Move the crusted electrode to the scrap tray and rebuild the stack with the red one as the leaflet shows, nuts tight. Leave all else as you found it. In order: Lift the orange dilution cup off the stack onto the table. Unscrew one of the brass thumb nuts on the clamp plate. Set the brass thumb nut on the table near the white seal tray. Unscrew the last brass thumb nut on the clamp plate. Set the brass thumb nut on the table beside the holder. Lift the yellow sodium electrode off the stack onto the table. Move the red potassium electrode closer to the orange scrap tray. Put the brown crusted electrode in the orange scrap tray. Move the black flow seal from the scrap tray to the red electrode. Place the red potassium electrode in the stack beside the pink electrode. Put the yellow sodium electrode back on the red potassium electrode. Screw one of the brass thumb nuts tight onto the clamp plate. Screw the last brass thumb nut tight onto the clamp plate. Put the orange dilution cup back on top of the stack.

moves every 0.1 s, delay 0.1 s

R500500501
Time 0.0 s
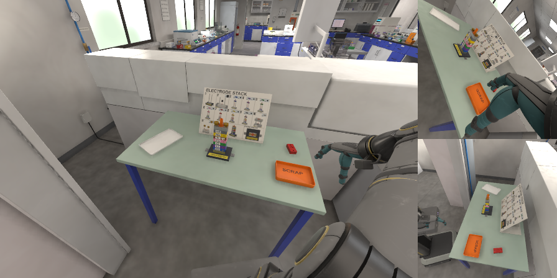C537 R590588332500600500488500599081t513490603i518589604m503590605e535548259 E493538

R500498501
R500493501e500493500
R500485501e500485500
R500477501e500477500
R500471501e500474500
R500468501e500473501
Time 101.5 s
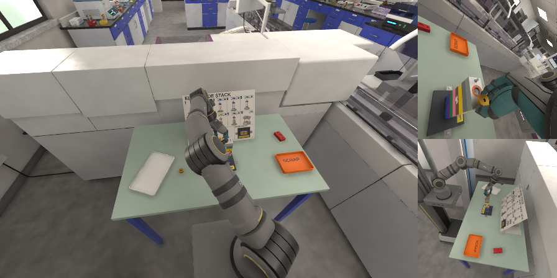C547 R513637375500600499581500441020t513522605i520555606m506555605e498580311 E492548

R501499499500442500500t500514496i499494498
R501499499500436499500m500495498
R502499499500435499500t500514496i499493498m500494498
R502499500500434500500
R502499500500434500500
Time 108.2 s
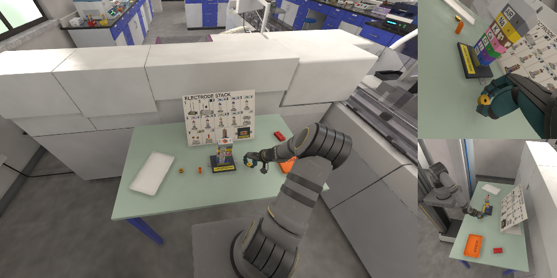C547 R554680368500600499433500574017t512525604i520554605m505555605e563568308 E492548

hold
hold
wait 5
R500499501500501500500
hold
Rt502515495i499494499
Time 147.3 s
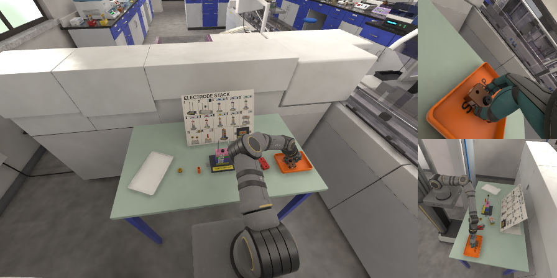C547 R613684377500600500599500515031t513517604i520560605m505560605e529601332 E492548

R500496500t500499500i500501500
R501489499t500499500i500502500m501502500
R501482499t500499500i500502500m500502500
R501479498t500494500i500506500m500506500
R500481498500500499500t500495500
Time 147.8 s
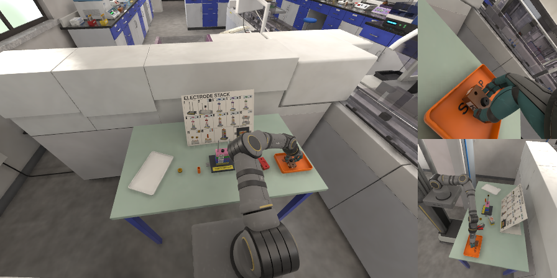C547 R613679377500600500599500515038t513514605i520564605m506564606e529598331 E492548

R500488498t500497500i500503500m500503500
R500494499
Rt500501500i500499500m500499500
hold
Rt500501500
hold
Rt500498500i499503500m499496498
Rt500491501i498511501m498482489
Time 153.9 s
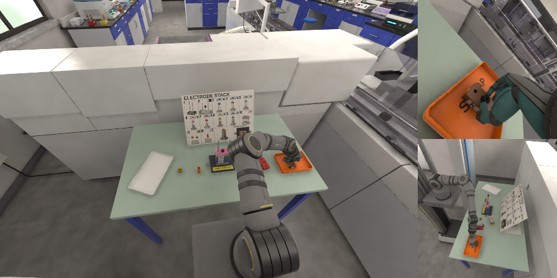C547 R613683376500600500599500515007t514525590i515554592m505536562e529600331 E492548

hold
Rt500498499i500498499
Rt500499499i500497498m500500498
Rt500500499m500500497
Rt501502499
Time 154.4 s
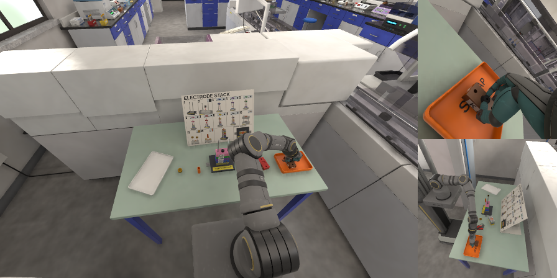C547 R613683376500600500599500515006t514525590i515551591m505536561e529600331 E492548

Ri500498500m500500497
Rt500503499
Rm500500497
Ri500497499
Rm500501498
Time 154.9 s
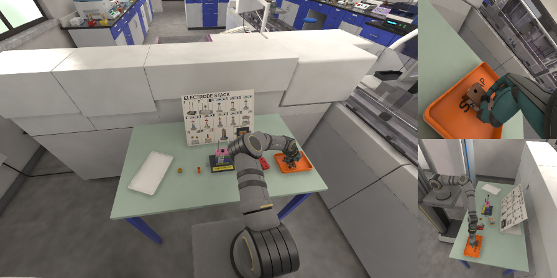C547 R613683376500600500599500515005t514526590i515551592m505536556e529600331 E492548

hold
Rt501503500
hold
hold
R498495500
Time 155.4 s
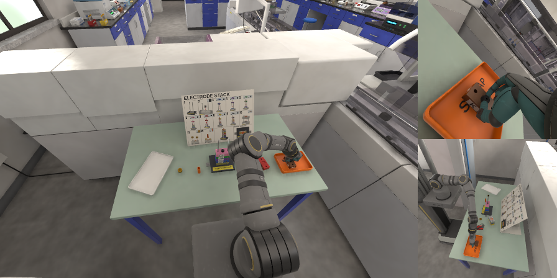C547 R613683376500600500599500515005t515526590i515551591m505537555e529600331 E492548

R494490500t500502499
R483490500m500500501
R471493500500499500500t500501499
R461497500
R457499499m500500501
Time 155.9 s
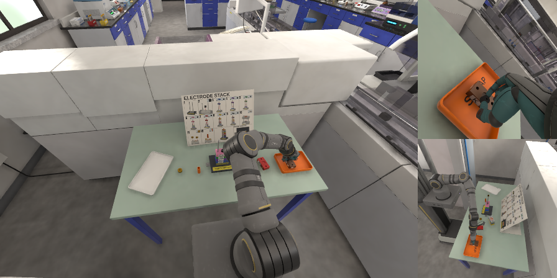C547 R605680376500600501599500516006t515526590i515551591m505537556e522596330 E492548

R457500499499499500500
R457500499i500498500
R457500500500498500500
R458500500
R462502500m500500501
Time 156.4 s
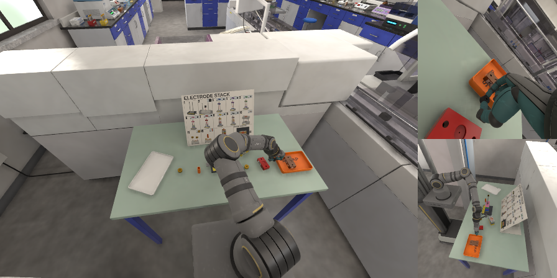C547 R586680376500600501598500518006t515526590i515551592m505537557e508595325 E492548

R470503499
R481503499
hold
hold
hold
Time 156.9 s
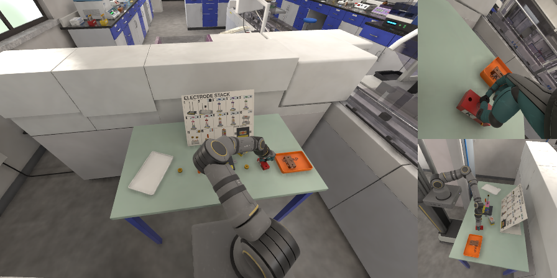C547 R578681375500600501598500518006t515526590i515551592m505537558e502596322 E492548

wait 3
R500500500500498500500
R498501499500496500500
R497502499500494500500
R496503498500493500500
R497503499500493500500
R497503498500493500500
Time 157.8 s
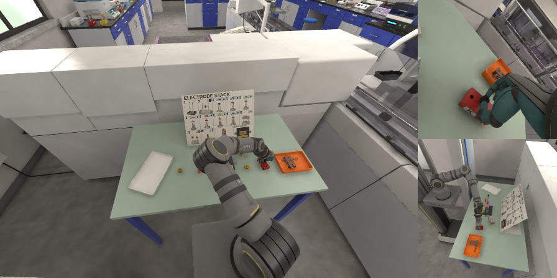C547 R577682375500600501597500525006t515526590i515551592m505537558e502593321 E492548

R498503498500494500500
R500503498500496500500
R502503498
R503503499
R502503499
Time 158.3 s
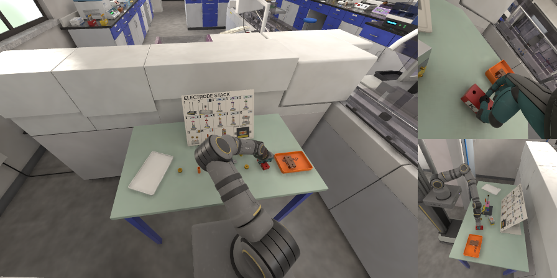C547 R576683374500600501595499531006t515526590i515551592m505537558e504591321 E492548

R501505500
R501505500
hold
R500499500
R500499500
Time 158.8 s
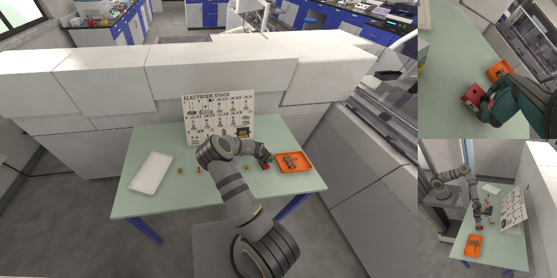C547 R577684374500600501595499532005t515526590i515550591m505537558e504592322 E492548

hold
hold
hold
hold
Rt500501500i500499499
Rt500501500i500499500
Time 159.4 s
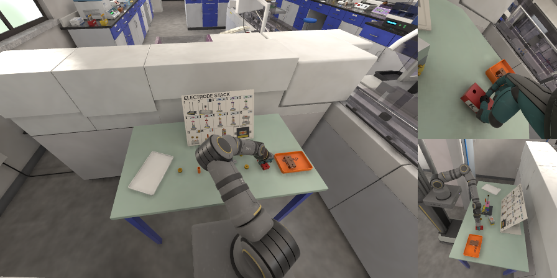C547 R577684374500600501595499531006t515526590i515551592m505537558e504592322 E492548

Rt500499500i500501500
Rt500498500i500502500
Rt500497500i500503500
Rt500497500i500503500
Rt499496500i499507500m500500502
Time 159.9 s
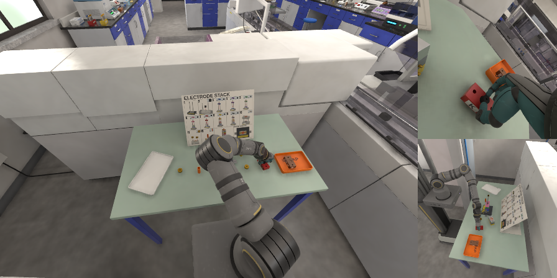C547 R577684374500600501595500531009t515524590i515552592m505537558e504592322 E492548

Rt500498500i499507500m500499503
Rt500499500i499506499m500499503
Ri499504499m500500503
R500496500i499500500
R500488501i500498500
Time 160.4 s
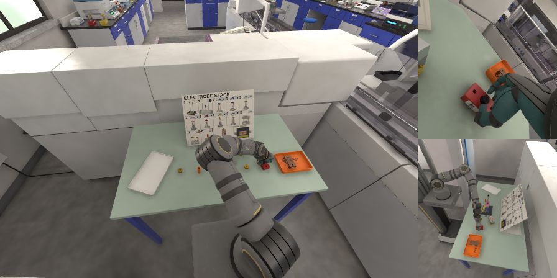C547 R577684374500600501595500531016t514520590i514561591m505536561e504591322 E492548

R499481501499500500500
R498479502
R498483502499500501500i500499500
R498490502
hold
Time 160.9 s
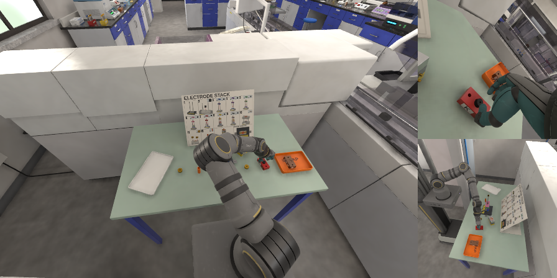C547 R576677375500600500595500531014t514520590i514558591m505537562e503588320 E492548

hold
hold
R501500500
Rt500498503i500503504m500500503
Rt500491510i500512511m499503517
Rt499479514i501523513m499516534
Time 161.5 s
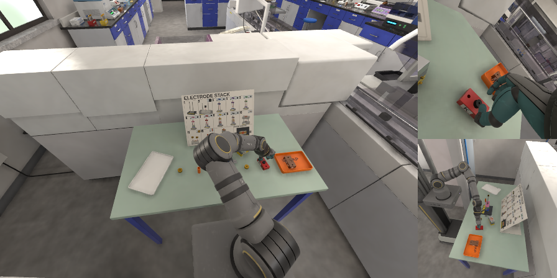C547 R576677375499600500595501531019t514518594i514562596m505536567e503588319 E492548

Rt499473510i506526508m500542538
Rt499478504i505516503m501549526
Rt499488499i504508500m501532510
Ri502502500m501519501
Rm500508499
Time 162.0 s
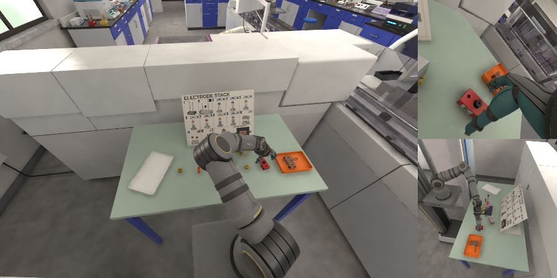C547 R576677375499600500595501531081t513490604i519588605m505584606e503588319 E492548

Rt500502501i501498501m500499499
R500501500t500508501i500492501m500490499
R500503500t500512501i500487501m500489500
R500506500t500511501i500490500m500488500
R501507500t500509500m500495500
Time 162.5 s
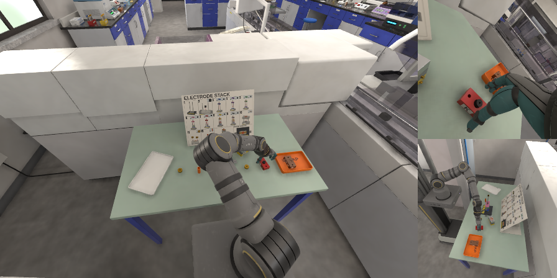C547 R576678375499600500595501531064t513500606i520575607m505577605e503588320 E492548

R501508501t500505499i500495499m500495500
R501509501t500503498i500498499m500496500
R500510500t500500499i500497500m500497500
R500510500i500501500m500499500
R501509500t500503500i500498500m500498500
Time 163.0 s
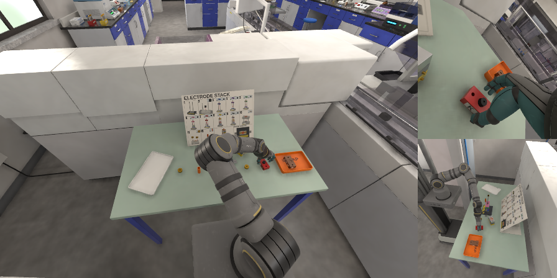C547 R576682375499600500595501531054t513505604i520572605m505571605e504590321 E492548

R501508500t500502500i500499500m500499500
R501507500t500504500m500498500
R500506500t500501500m500501500
R500504500m500501500
hold
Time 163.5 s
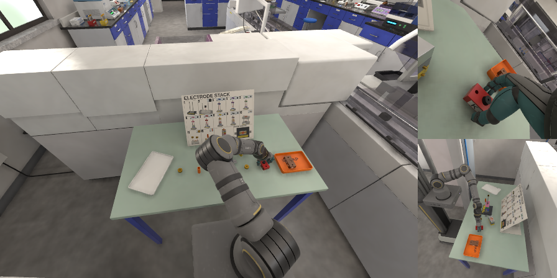C547 R576685375499600500595501531050t513508604i520571605m505570605e504592322 E492548

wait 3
Rt499505500i500496500m500495500
hold
Rt500505500i500495500m500495500
Rt500504500i500495500m500495500
Rt500504500i500495500m500495500
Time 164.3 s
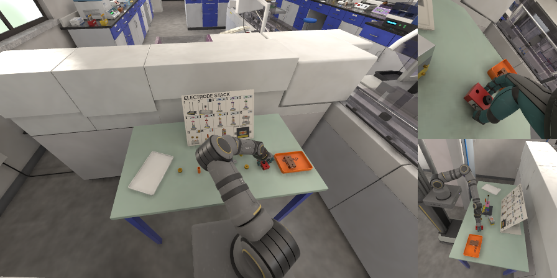C547 R576685375499600500595501531041t513513604i520567605m505566605e504592322 E492548

Rt500504500i500495500m500495500
Rt500504500i500495500m500495500
Rt500499500i500495500m501500500
Rt500504499i500498499m500498499
Rt501518496i499492498m500492497
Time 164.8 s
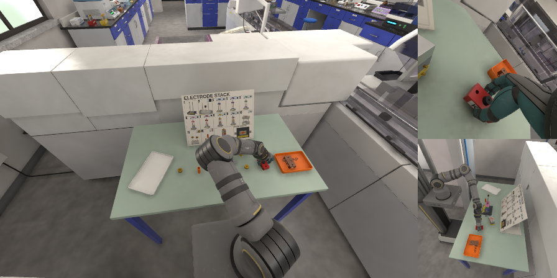C547 R576685375499600500595501531034t513514605i520561606m505561606e504592322 E492548

Rt503531490i499487496m499486495
Rt504533488i498484496m499484494
Rt503533488i498483495m499483494
R500500500500500499500
R500494500t503532488
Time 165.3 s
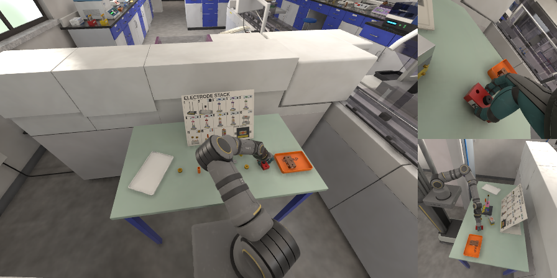C547 R576685375499600500595501531030t513518604i519561605m505560605e504592322 E492548

R500482500
R498463500500496500500
R494444500500486500500
R486431500500476500500
R475427501500467500500
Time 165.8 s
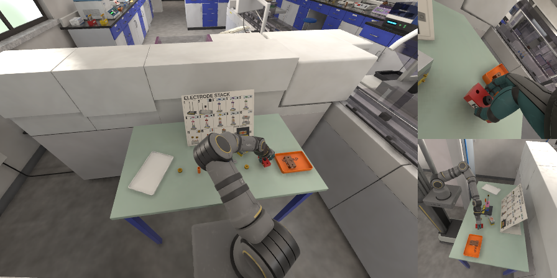C547 R574671375500600500592500540030t513518604i519560605m505560605e504578315 E492548

R464431501500462500500
R454436502500458500500
R446442502500456500500
R439448502499455500500
R434455502499456500500
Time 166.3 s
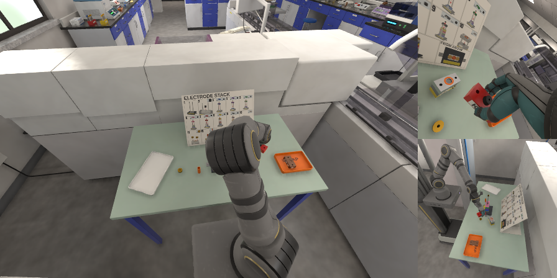C547 R556643376501600501554499584030t513518604i519560605m505560605e516552291 E492548

R430461503499457500500
R428467503500460501500
R429475503500465501500
R439486502500473501500
R457499502500483500500
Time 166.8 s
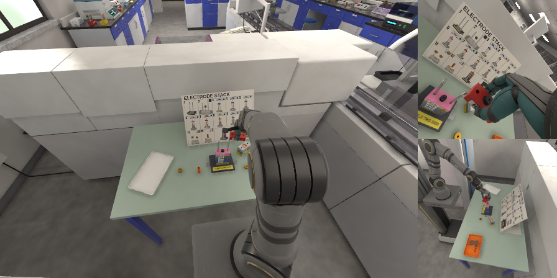C547 R527629377501600501498499600030t513518604i519560605m505560605e527547281 E492548

R476507502500491501500
R490507501500496501500
hold
hold
hold
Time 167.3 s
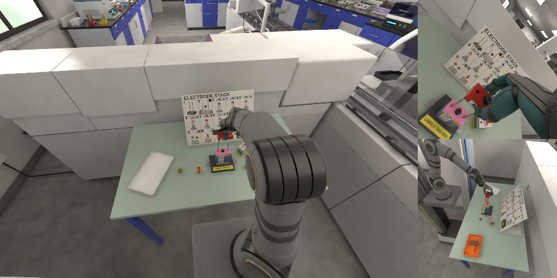C547 R518630377500600501487499599030t513518604i519560605m505560605e526547282 E492548

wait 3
R500500501
R500503501499499500500
R500505501
R500507501498499499500
R500507501499499500500
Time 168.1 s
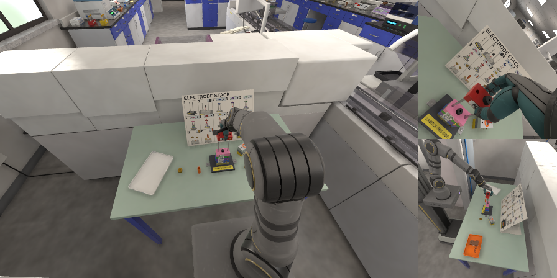C547 R518632377500600500486500599030t513518604i519560605m505560605e525547283 E492548

R500506501499499500500
R501506501
R500507500
R500507500
R500507500
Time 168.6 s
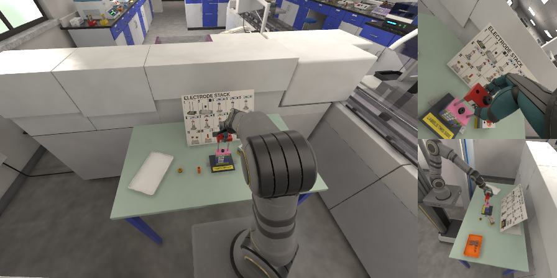C547 R518635377500600499485501599030t513518604i519560605m505560605e524548285 E492548

R501506501
R501507501
R501507501
R500507500
R501506500
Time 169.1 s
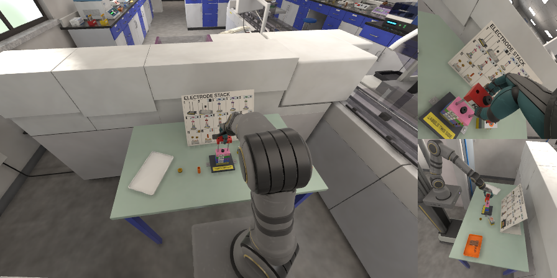C547 R518638377500600499485501599030t513518604i519560605m505560605e524549286 E492548

R500506500
R501507500
R501507500
R501507500
R501506501
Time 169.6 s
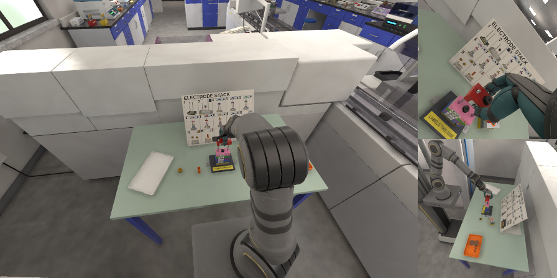C547 R518641377500600499485501599030t513518604i519560605m505560605e524549288 E492548

R500507501
R500507501
R500507500
R501506500
R501506500
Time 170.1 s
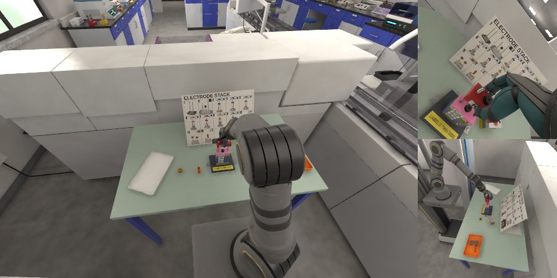C547 R518644377500600499485501599030t513518604i519560605m505560605e523550289 E492548

R501506500
R500507500
R500507500
R500507501
R501507501
